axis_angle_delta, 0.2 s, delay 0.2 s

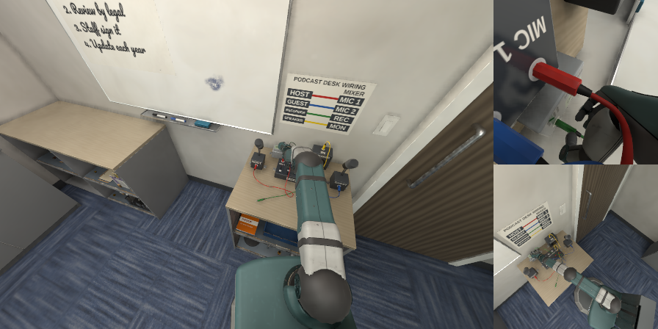R 872 -136 90, 61 -67 -42, 72 69 -5, 13, tips 17 27 107, 18 66 108, 6 43 73. Base. Camera 20 171 844, 67 -1 -74, -2 -100 0

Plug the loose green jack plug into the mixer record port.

position: -3.1 3.5 6.1; rotation: 0.95 0.23 -0.20 10.4; gripper: 1.2; thumb: 0.0 0.0 0.0; index: 0.0 -0.1 0.0; middle: 0.0 0.0 0.0
base: 0.0 0.0 0.0
